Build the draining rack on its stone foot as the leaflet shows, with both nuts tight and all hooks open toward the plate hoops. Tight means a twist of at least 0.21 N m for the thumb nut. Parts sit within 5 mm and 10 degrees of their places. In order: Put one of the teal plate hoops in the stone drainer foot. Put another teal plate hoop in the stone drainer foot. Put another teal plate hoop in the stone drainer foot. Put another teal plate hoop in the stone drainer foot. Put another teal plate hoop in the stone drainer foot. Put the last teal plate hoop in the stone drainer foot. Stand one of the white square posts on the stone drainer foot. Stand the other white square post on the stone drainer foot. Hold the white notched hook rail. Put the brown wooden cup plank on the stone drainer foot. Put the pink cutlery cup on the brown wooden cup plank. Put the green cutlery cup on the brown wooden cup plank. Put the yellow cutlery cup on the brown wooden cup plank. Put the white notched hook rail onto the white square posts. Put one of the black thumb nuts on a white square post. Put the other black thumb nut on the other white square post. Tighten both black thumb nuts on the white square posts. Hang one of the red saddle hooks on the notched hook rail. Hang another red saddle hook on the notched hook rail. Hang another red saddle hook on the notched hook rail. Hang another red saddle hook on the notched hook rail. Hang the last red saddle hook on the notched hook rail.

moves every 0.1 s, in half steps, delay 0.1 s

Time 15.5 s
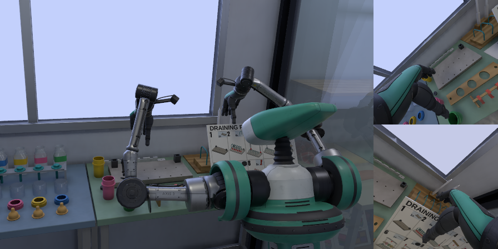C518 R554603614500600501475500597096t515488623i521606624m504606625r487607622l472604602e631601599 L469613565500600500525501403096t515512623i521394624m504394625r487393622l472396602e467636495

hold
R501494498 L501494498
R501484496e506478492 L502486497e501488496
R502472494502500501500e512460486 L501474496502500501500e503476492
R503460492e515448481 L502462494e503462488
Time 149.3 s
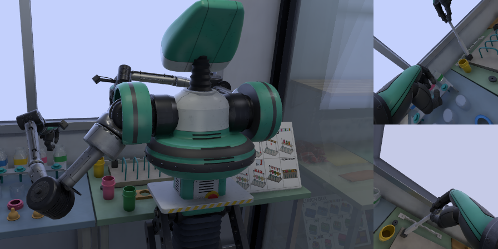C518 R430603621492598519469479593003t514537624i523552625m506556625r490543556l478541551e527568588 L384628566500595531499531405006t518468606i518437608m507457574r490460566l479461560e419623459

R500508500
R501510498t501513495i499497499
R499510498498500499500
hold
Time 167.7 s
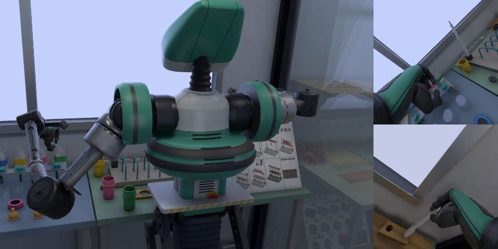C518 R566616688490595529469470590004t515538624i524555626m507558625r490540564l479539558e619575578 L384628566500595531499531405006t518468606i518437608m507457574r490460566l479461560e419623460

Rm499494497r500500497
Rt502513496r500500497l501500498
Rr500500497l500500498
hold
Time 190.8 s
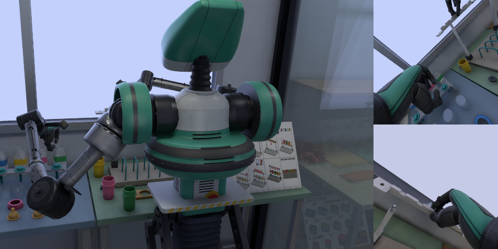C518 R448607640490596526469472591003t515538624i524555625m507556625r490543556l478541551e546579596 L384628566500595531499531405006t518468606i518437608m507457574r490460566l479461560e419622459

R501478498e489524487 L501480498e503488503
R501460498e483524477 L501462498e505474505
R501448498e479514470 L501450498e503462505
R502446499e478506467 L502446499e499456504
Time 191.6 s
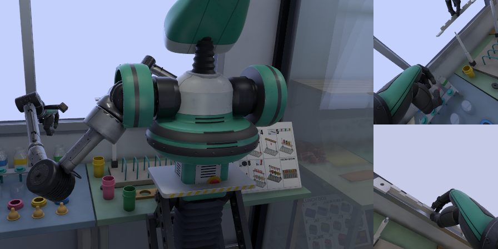C518 R448591640490596526469472591003t515538624i524555625m507556625r490543556l478541551e539583587 L384612566500595531499531405006t518468606i518437608m507457574r490460566l479461560e419611461

hold
L501502498
hold
hold
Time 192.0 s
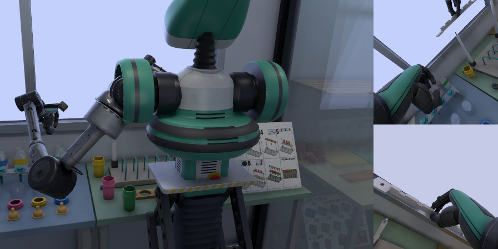C518 R448591640490596526469472591003t515538624i524555625m507556625r490543556l478541551e537584583 L384612566500595531499531405006t518468606i518437608m507457574r490460566l479461560e420608461

hold
Lt500503505i499497505m499500504r500500501
Lt500515514i499483515m499498519r500502512l501501504
Lt500528518i501468517m498478542r499492537l501500525
Lt500533512i503467510m497445544r496459553l497476545
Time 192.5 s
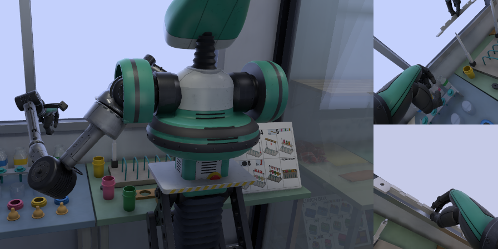C518 R448590640490596526469472591003t515538624i524555625m507556625r490543556l478541551e537584583 L384612565500595531499531405022t518478617i516425620m506456588r490462575l479462563e420608461

Lt499526503i504476501m499447528r498433539l491442538
Lt498515498m500466507l493442516
Lt498508498m501483500l496461496
Lr500492498l500485494
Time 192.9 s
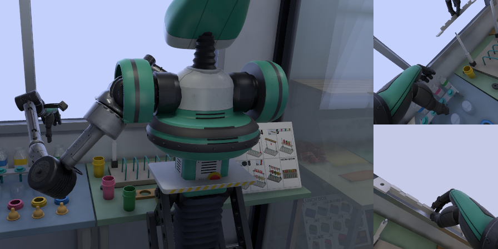C518 R448590640490596526469472591003t515538624i524555625m507556625r490543556l478541551e537584583 L384612566500595531499531405096t516509624i521395624m504401626r487398623l472406607e420608461

Ll500493497
Lt500496501i500503501m500500499r500500499l501501500
R508498500 L510502501t500490501i500511501m500507499r500507500l500505503
R522498504 L524508502498498499500i500514501m500512500r500512500l500507504
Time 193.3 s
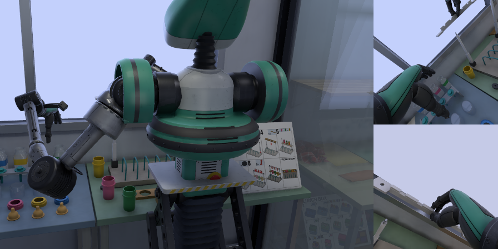C518 R448590640490596526469472591003t515538624i524555625m507556625r490543556l478541551e538585583 L384612566500595531499531405096t515510624i521396625m504395625r487395621l472398603e420608461

R545500510498500499500t504520492 L548518507496496499500t500494500i500505500m500512500r500512500
R568498516 L574528510494492500500t499494500i500503500m500505500r500505500l500502501
R587500521498500499500 L594534511492490500500t500497500m499500500r500503500l500503501
R599500525496500499500 L607538512492490500500t500493501i500505500m500501500
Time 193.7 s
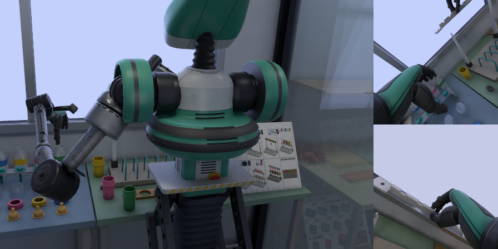C518 R457590642490596526469473591003t516538624i524555625m507556625r490543556l478541551e544587585 L393616567499596528502528404079t515501624i521406625m504407625r487407621l472404607e423610459

R605500526497502497500 L610540513490490499500t500498500i501500500m500501500
R605498526497502497500 L610542513490490499500t499500500i501500500m500503500l501501501
R603500526 L610542513492490500500t500502500i500499500l501500500
R603500526496500499500 L610542513492490500500t500501500e547530517
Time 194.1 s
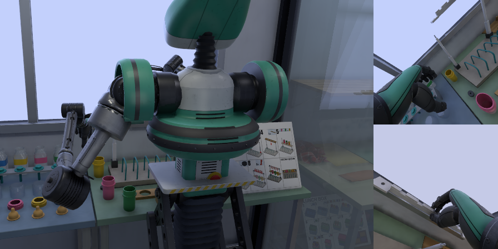C518 R479591647491597524470474592003t516538624i524555625m507556625r490543556l478541551e560592586 L416625570498598521510521403074t515497624i521409625m504407625r487408621l472406608e431614458

R605500524496502499500 L612542514490490497500l500499500e553534525
R605498524496502499500 L612542516490490497500e557532528
R605500526497500497500 L610542515490490499500e559530528
R603500526497500497500 L608542515490490497500e564528530
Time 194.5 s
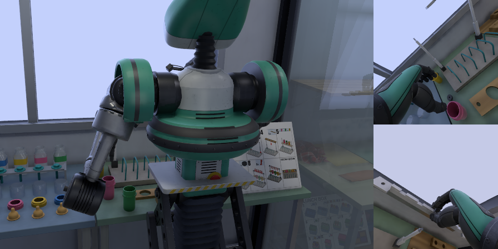C518 R503591654492597522470477593003t516538624i524555625m507556625r490543556l478541551e580594584 L443636573498599514518514403074t515498624i521409625m504409625r487408621l473407608e445622464

R603500526 L610544513490492497500
R603498526496502499500 L612542514490492497500e547518533
R605500526 L612540516492490498500e520514543
R605500524497502497500 L610542515492490498500e509512550
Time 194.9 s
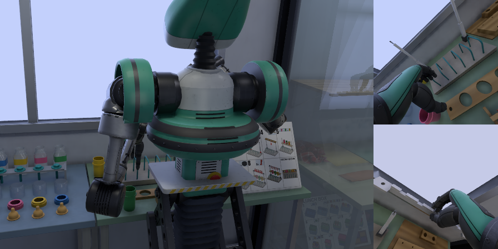C518 R523591659494598520470479593003t516538624i524555625m507556625r490543556l478541551e591593581 L464644576498600507524508403074t515498624i521409625m504409625r487408621l473407608e454626469

R605500526 L598546512492492498500e502510552
R603498526496502499500 L582546510492494498500e495506550
R598500522 L554548506495496497500e496502532
R588498519499500498500 L530550504e501500511
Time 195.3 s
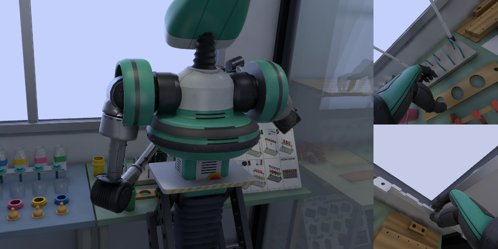C518 R545591665495598518471481594003t516538624i524555625m507556625r490543556l478541551e603591577 L484654579498600502531502405074t515498624i521409625m504409625r487408621l473407608e455628480

R566500516499500498500 L512550501e501500496
R543498509 L504546499500500500500e500500494
R522498504 L499536498
L499524498
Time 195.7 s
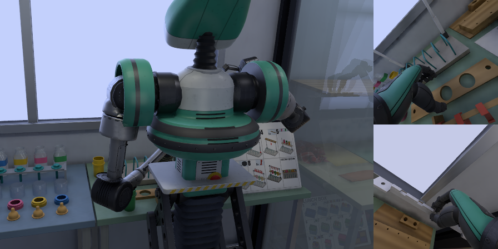C518 R560591669496598517471483594003t516538624i524555625m507556625r490543556l478541551e609588574 L489665579499600501532501405074t515498624i521409625m504409625r487408621l473407608e455628481

L498512499
hold
R500498500 L500500500
hold
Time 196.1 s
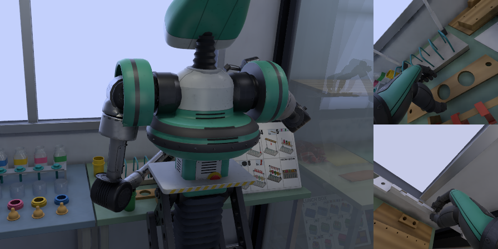C518 R561591669496598517471483594003t516538624i524555625m507556625r490543556l478541551e609588574 L488668579499600501532501405074t515498624i521409625m504409625r487408621l473407608e455628481

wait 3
R498500499
hold
hold
L501506498
L499512496t500498500i500502500m500502500r500502500l500502501
L500520494t500495500m500501500
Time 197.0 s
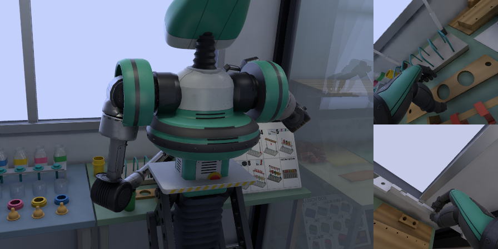C518 R561591669496598517471483594003t516538624i524555625m507556625r490543556l478541551e609588574 L489669579499600501532501405074t515498624i521409625m504409625r487408621l473407608e455628480

L500526494t500499500m500501500l500501500
L501528496
L501526498t500501500
L500518500
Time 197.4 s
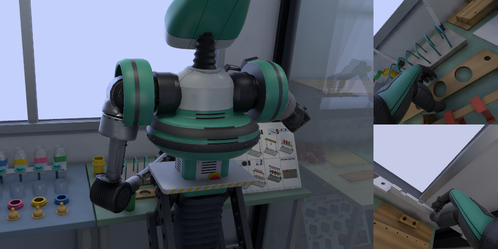C518 R561591669496598517471483594003t516538624i524555625m507556625r490543556l478541551e609588574 L488675578499600501532501405070t515496624i521410625m504410625r488410621l473411609e455628479

L500510500l499497499
L500504500
hold
hold
Lt500498500i500503500m500503500r500503500l500501500
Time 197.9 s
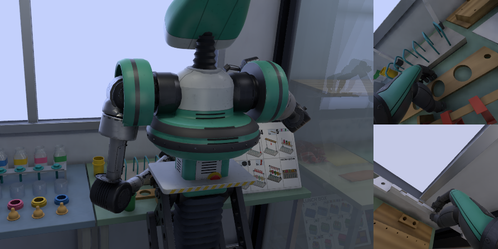C518 R561591669496598517471483594003t516538624i524555625m507556625r490543556l478541551e609588574 L488676578499600501532501405070t515496624i521410625m504410625r488410621l473411609e455628479

Lt500496500i500505500m500505500r500505500l500503500
Lt500495500i500505500r500505500l499502500
Li500505500m500505500r500505500
Lt500496500i500505500m500505500r500505500
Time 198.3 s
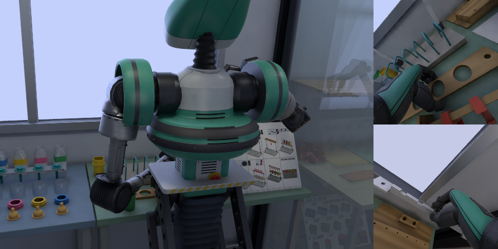C518 R561591669496598517471483594003t516538624i524555625m507556625r490543556l478541551e609588574 L489676578499600501532501405063t515492624i521415625m504414625r488415621l473417611e455628479

Lt500496500i500505500m500505500r500505500l499497498
Lt500495500i500505500m500505500r500505500l499492498
Rt502520492i497489495m499493497 Li500505500m500505500r500505500
Lt500501500i500505500m500505500r500499500
